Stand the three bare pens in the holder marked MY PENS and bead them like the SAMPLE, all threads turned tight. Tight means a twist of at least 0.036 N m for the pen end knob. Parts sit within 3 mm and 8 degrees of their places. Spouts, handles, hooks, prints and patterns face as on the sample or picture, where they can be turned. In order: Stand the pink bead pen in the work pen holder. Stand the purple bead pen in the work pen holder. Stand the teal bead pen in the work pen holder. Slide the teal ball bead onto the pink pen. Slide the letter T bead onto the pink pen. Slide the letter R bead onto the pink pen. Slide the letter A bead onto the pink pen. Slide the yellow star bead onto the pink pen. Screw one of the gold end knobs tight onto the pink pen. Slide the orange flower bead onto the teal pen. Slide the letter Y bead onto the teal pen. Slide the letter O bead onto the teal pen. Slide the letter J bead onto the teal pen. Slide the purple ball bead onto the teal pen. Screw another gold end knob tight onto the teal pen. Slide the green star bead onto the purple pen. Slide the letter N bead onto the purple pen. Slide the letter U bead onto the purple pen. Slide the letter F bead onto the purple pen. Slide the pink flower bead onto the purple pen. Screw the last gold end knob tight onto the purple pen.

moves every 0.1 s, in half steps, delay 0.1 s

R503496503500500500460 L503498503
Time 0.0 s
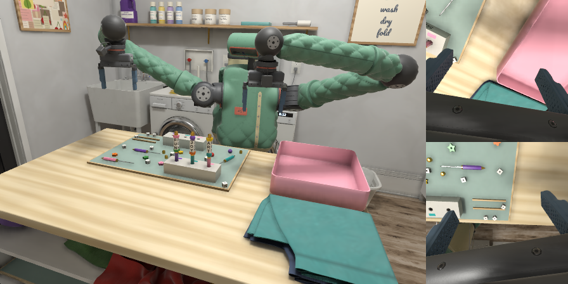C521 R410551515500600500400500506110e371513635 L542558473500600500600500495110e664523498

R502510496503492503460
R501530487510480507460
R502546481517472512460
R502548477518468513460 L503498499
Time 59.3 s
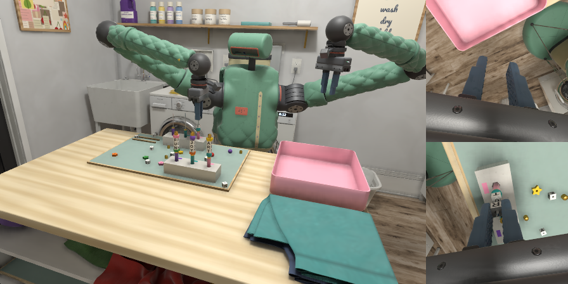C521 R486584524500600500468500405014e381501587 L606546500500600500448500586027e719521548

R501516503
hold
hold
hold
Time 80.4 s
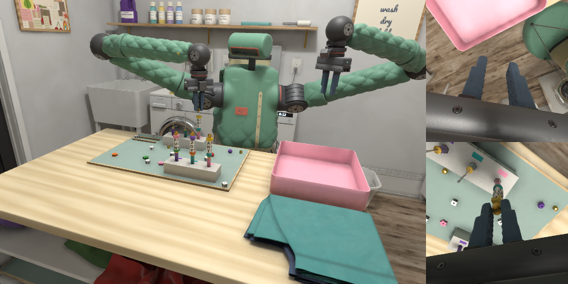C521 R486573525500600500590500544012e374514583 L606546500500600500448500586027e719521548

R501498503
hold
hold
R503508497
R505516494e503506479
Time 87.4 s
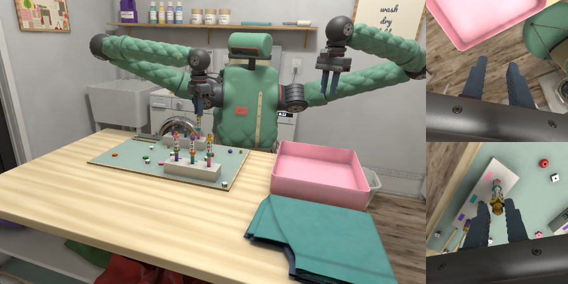C521 R486577524500600500567500425021e374516581 L606546500500600500448500586027e719521548

R501498503500390500500
R499496502500390500500e494528480
R499496502498390499500
R499498502500388500500e494526480
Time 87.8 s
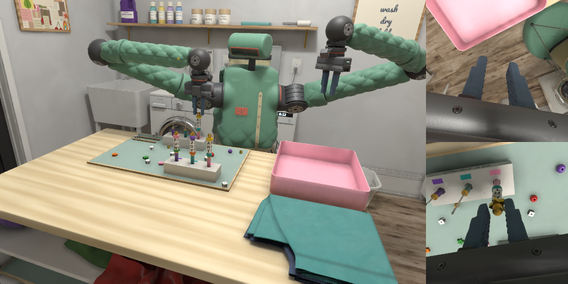C521 R486577524500600500600500495021e372522578 L606546500500600500448500586027e719521548

R501498503500402500500
R501498503500442500500
R501498503
hold
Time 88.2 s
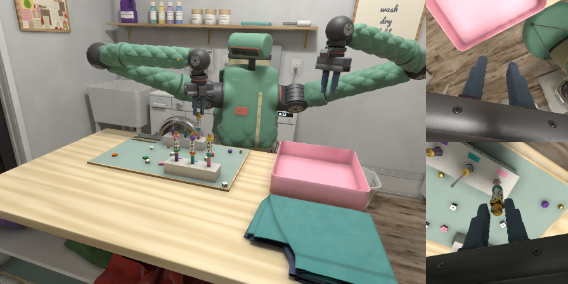C521 R486577524500600500592500540021e372524577 L606546500500600500448500586027e719521548

R501496503500500500500
hold
hold
R499498502500500500488
hold
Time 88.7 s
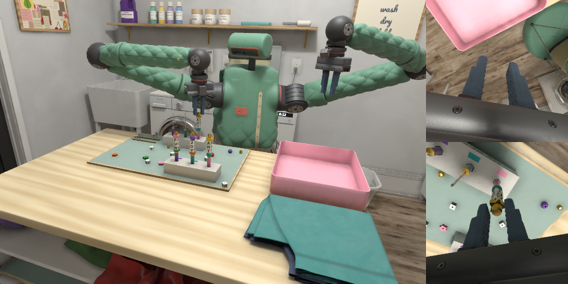C521 R486577524500600500592500540018e372524577 L606546500500600500448500586027e719521548

hold
hold
R501498503500514500500
R501498503500554500497e503492497
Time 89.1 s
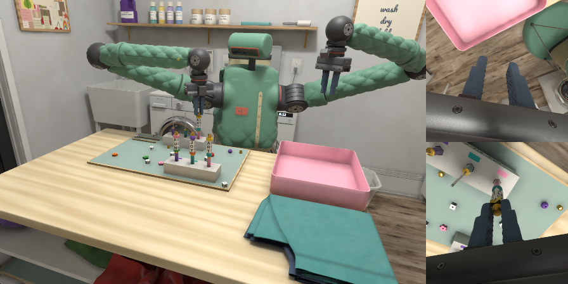C521 R486577524500600501593499537012e372524577 L606546500500600500448500586027e719521548

R501498503500592500497
R501498503500610500505e508478506
R501498503500612500500
R500498500499612502500e509478504
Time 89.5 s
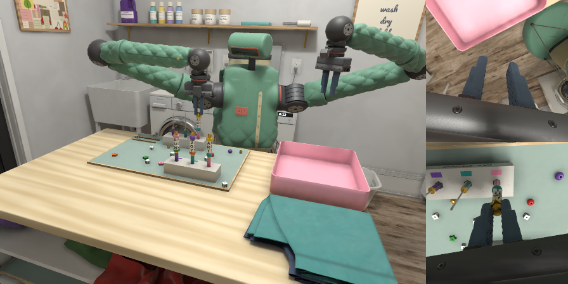C521 R486577525501600500595500467012e373520580 L606547500500600500448500586027e719521548

R500498500499614502500
R500498500500616500500
R501498503498614499500e509472509
R501498503498614499500
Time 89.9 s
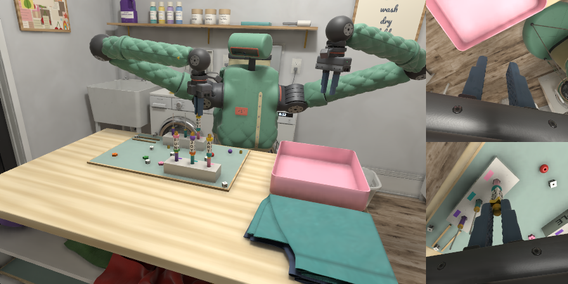C521 R486577524500600500541500409012e375514583 L606546500500600500448500586027e719521548

R501498503500614500500e512470508
R499498502500614500500
R499498502500614500500e517468510
R501498503500616500500
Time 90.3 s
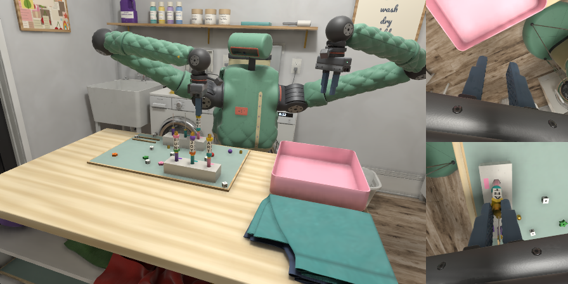C521 R486577524500600500462500407012e377508586 L606546500500600500448500586027e719521548

R501498503500614500500e519462511
R501498503500614500500
R499498502500614500500
R499498502500612500500e528454517
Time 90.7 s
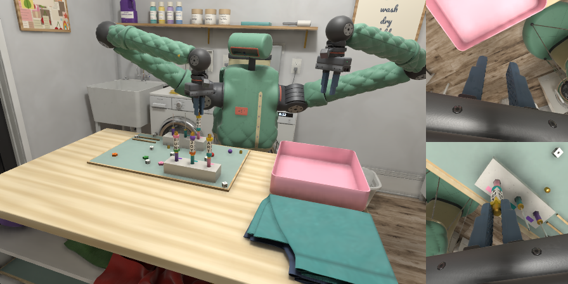C521 R486577524500600500407500462012e382499590 L606546500500600500448500586027e719521548

R501498503500616500500
R501498503500616500500e534448517
R499498502500614500500
R499498502498612499500
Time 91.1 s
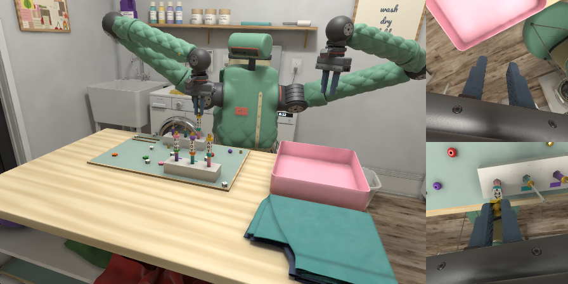C521 R486577524500600501409500542012e388489596 L606546500500600500448500586027e719521548

R500498504500616500500e552436525
R500498504499616502500
R499498502500614500500
R499498502500614500500
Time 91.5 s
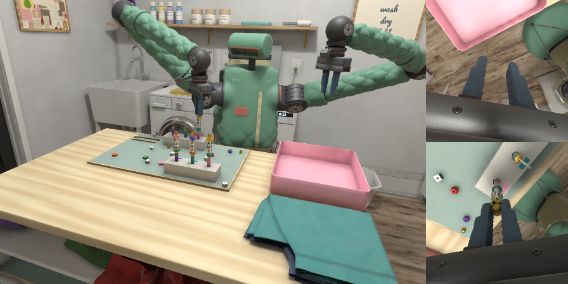C521 R486577524500600501468499595012e400475603 L606546500500600500448500586027e719521548

R499498502500600500500
R499498502499562502500
hold
R499498502500504500500
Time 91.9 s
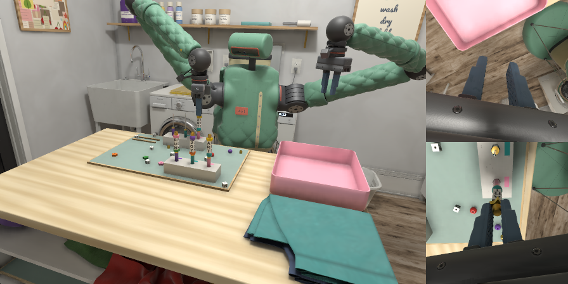C521 R487577524500600500514500599012e410465608 L607547500500600500448500586027e719521548

hold
hold
hold
hold
R498498504
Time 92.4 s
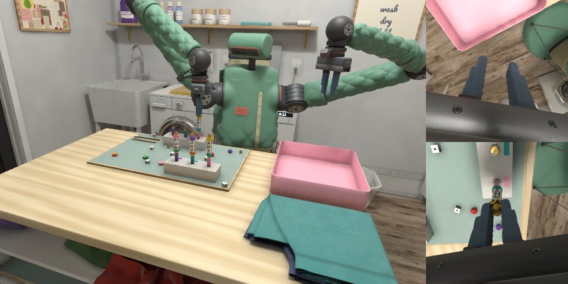C521 R487577524500600501515499599012e410465608 L606546500500600500448500586027e719521548

hold
hold
R497498503500500500510
R497498503500500500509
hold
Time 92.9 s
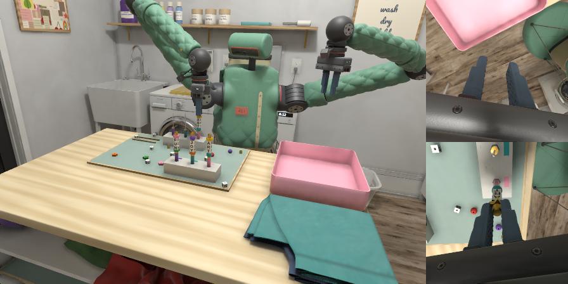C521 R486577525500600500515500599022e410465608 L606546500500600500448500586027e719521548

hold
R499498502500498500500
R499498502500466500500
R499498502500424500500
